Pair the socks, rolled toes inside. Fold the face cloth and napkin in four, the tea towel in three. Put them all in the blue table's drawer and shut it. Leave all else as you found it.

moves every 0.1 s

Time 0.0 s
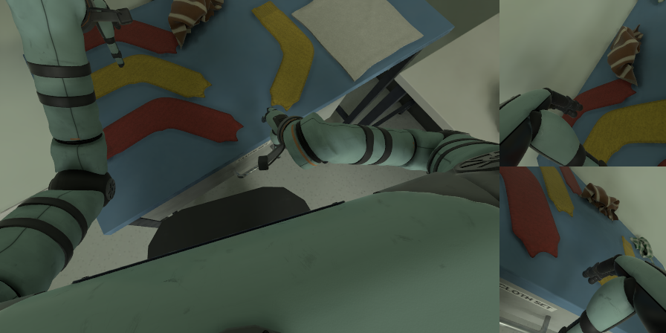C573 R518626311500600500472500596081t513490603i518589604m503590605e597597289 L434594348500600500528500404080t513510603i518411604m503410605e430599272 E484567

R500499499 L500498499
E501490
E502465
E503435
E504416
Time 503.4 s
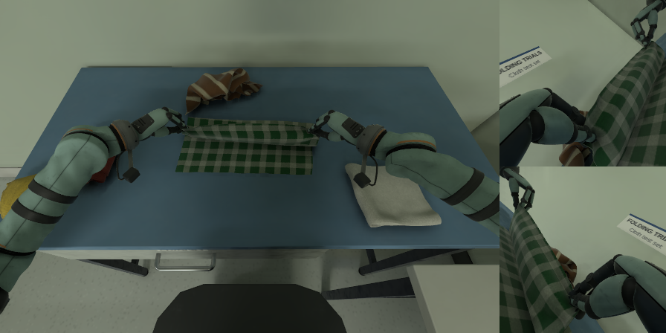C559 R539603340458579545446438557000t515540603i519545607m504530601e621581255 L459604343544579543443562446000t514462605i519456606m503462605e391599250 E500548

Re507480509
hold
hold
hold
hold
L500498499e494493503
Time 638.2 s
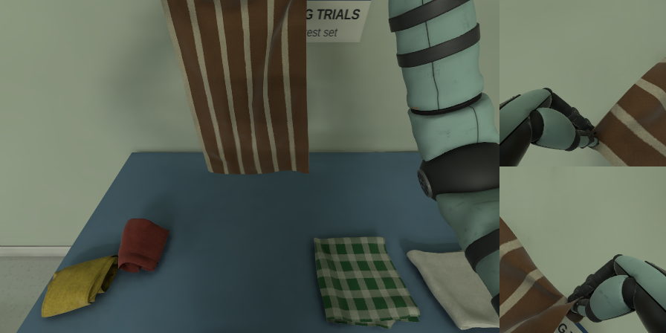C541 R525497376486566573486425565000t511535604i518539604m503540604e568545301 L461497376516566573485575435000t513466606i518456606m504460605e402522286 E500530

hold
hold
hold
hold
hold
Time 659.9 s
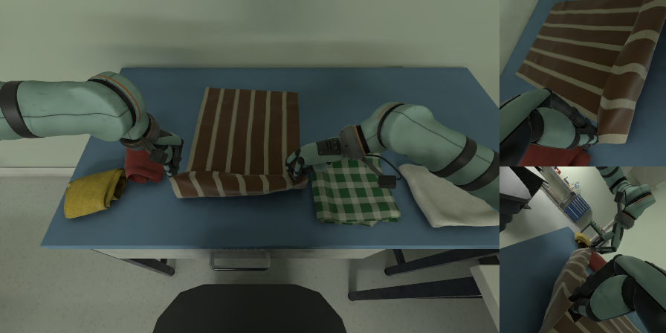C559 R525604311469595499405469500000t510536604i518538604m502543606e617576268 L458603313484592464462461416000t514464605i518456606m504465602e387539284 E500548

R503509509500499500500 L503510515494496503500
R504508511500499501500 L503509516495496502500
R504507512 L503508516495497502500
R503506513501499501500 L503507516495497503500
R503505513501499501500 L503507517495497503500
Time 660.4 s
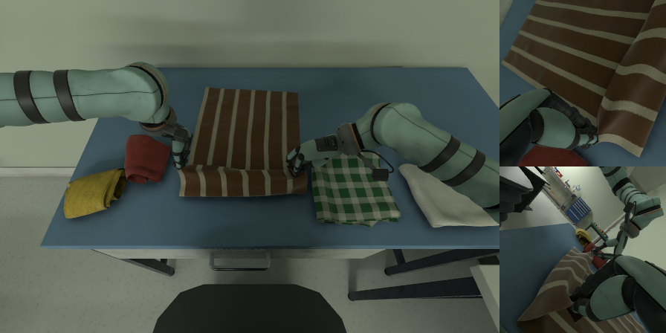C559 R526609317467594499406467498000t510536604i518538604m502543606e614580269 L460609321482586453470449419000t514464605i518456606m504465602e395543291 E500548

R504505513500499501500 L502506518495497502500
R504505514500499501500 L502505518496497502500
R503504514500499501500 L502505518496497502500
R502503514500499502500 L502505518495497501500
R503503515501498501500 L502504518496498501500
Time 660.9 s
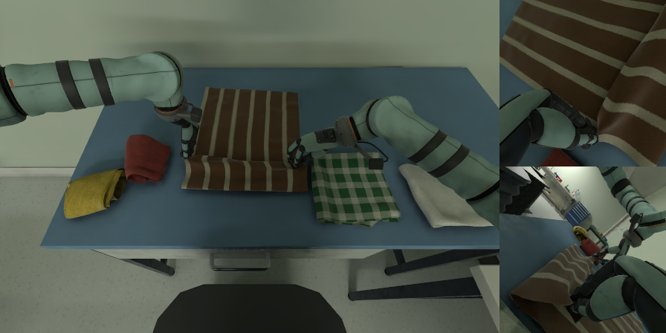C559 R528612324464593498407464496000t510536604i518538604m502543606e610582272 L462613331483580443476440424000t514464605i518456606m504465602e404546297 E500548

R503503516501498501500 L502503518496498502500
R502503516500498501500 L502503518496497502500
R502502516500498501500 L502503518497497501500
R503501516 L501502518497498501500
R502501515 L502501518497498501500
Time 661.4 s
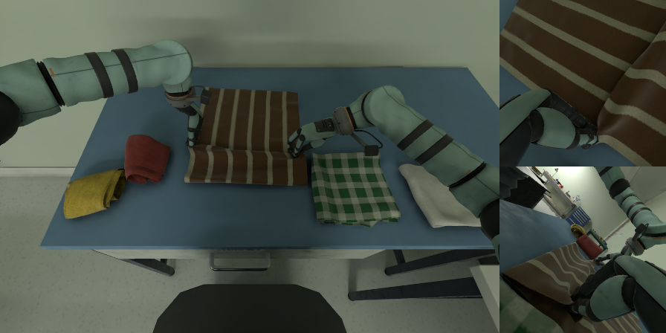C559 R529615333463593496408462493000t510536604i518538604m502543606e604583277 L463615341483574435481433428000t514464605i518457606m504466602e414549302 E500548

R502500515 L502501518498498501500
R502500515 L501501518498499501500
R502500515 L501500518498499501500
R502500514 L501499516
R502499511 L501499512500499500500
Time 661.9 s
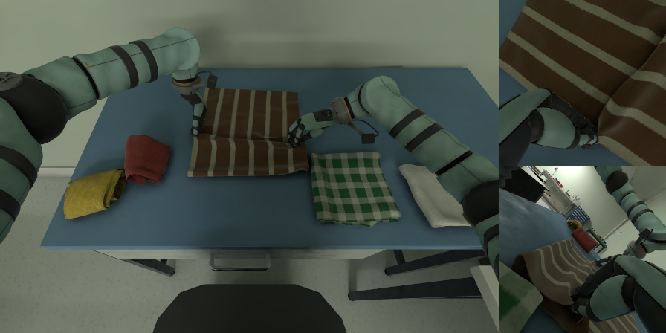C559 R530616342462593496408462493000t510536604i518538604m502543606e599582282 L464616351484571431484429431000t514464605i518457606m504466602e426552305 E500548

R501499506 L500499507
R500498502 L499498503
R500498500
hold
hold
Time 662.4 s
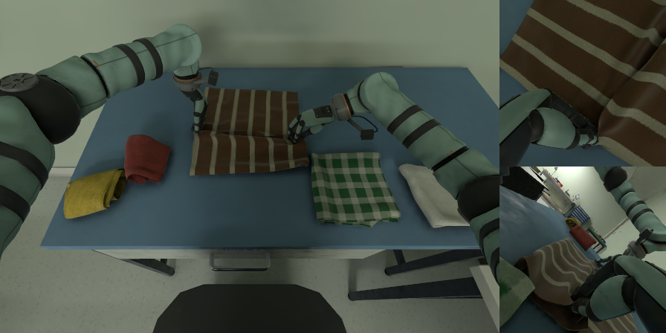C559 R531616344463593497408462493000t510536604i518538604m502543606e598581284 L465616353485571431484429431000t514464605i518457606m504466602e429552306 E500548

R500495498 L499494498501500500500
R501490497500500501500 L499490497502500500500
R501484495500501502500 L498484495504500500500
R501480493500501503500 L498479493506501499500
R501478492500501503500 L498476491507501498500
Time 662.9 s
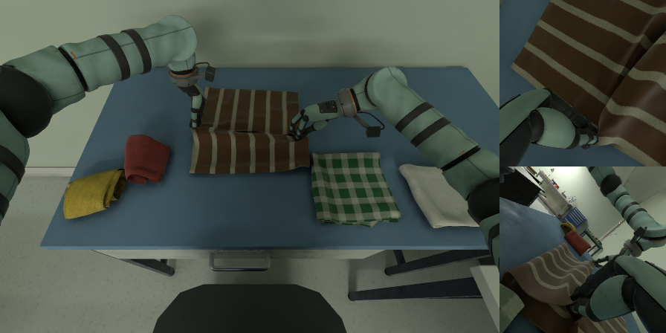C559 R531609342459591497409459494000t510536604i518538604m502543606e600580282 L464609351485576437483435426000t514464605i518457606m504466602e423548305 E500548

R501477492500501503500 L497476490507501498500
R501477492500501503500 L497476490508502498500
R501478491499501503500e510492498 L498476490508502498500
R501478491499502503500 L498476490509502498500
R501478490500502503500 L498476489510502497500
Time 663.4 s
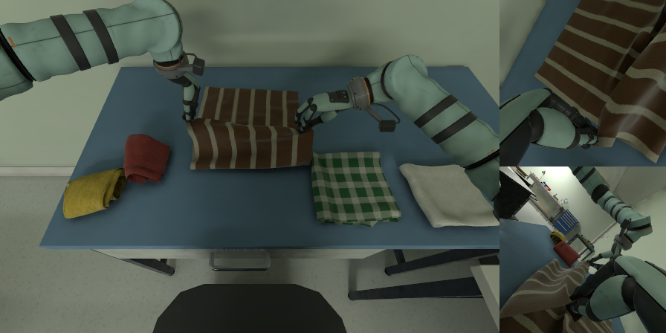C559 R531597338455589498411455497000t510536604i518538604m502543606e606576280 L464597346486586451478449417000t515464605i518457606m504465602e410540300 E500548

R500477489500501503500 L498475488510503497500
R500478488500501502500 L497476488511503497500t503470482
R500479488500501502500 L497477488512503496500t504472483
R500479488499501503500 L497477488512503496500
R500480487499501502500 L498477487511504496500
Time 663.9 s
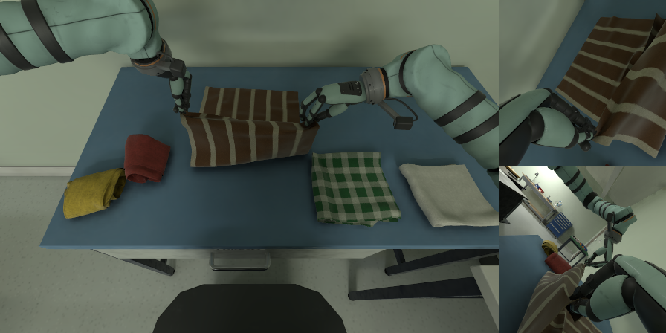C559 R531586333451587499413451499000t510536604i518538604m502543606e611573277 L463586341490595471469470410000t512458603i518456606m504468600e398534293 E500548

R500480487500502501500 L498478486511504496500
R500481487 L497478485512504496500
R500482486500501501500 L497479484512504496500
R500482487499501500500 L497480484512504495500
R500483487499501500500 L497479484512505495500
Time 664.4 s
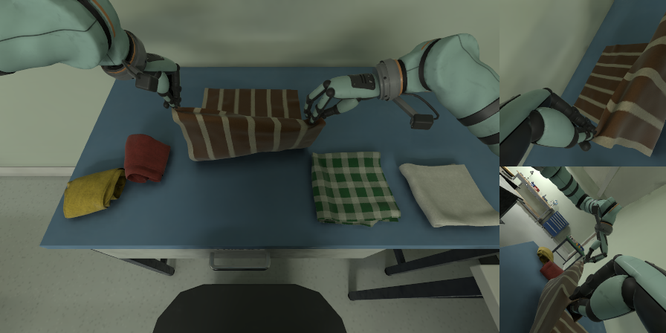C559 R531577327450587501413450502000t510536604i518538604m502543606e616569274 L463575334497600494461494408000t512458603i518456606m504468600e388530284 E500548

R500484487500501500500 L497480483512505495500
R500485486500501500500 L497482482511505495500
R500487484 L497484480509505495500t505473484
R499489482 L497488479507505496500t506475485
R499496481 L498495478503504498500
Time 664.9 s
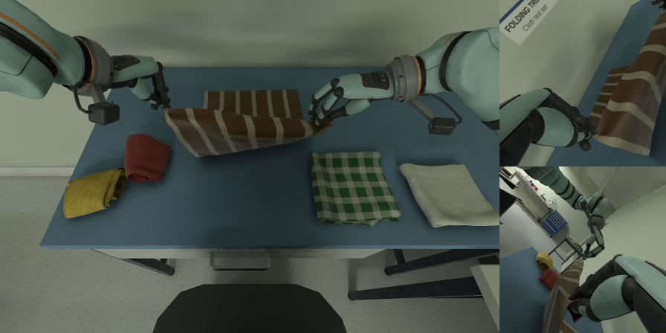C559 R530571320450587502413450503000t510536604i518538604m502543606e620565270 L462568325505599511453512412000t511456602i519456606m504468600e379528272 E500548

R500503480500500499500 L498502479499503500500
R500507480 L498507480497502501500
R499510481499500499500 L499510480496502502500
R500513482499500498500 L499512482495501503500
R500514483500500498500 L499514484494501504500
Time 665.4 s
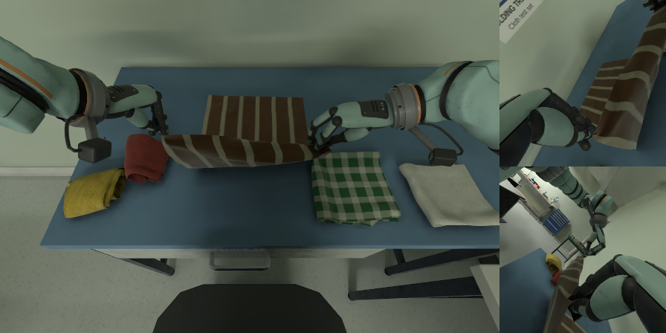C559 R530577309452588502412452504000t510536604i518538604m502543606e624566264 L461574314503600505450506414000t511455602i519456606m504468600e377528269 E500548

R500516485 L499516486493501504500
R500518487e503505491 L499518488492500505500
R500519490e502506492 L499519491491499506500
R501518492e500509493 L499518495490498506500
R501514495e499508495 L499514497492498505500
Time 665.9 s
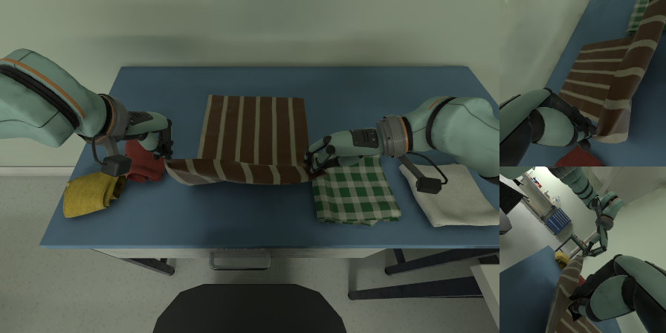C559 R529587304452588502412452504000t510536604i518538604m502543606e625570258 L461584308494599489451487414000t511455602i519456606m504468600e380530274 E500548

R501509496e499505497 L499509498495498504500
R501504497e499502499 L499503499497499502500
R501500498500500499500e499501500 L499500499
hold
hold
hold
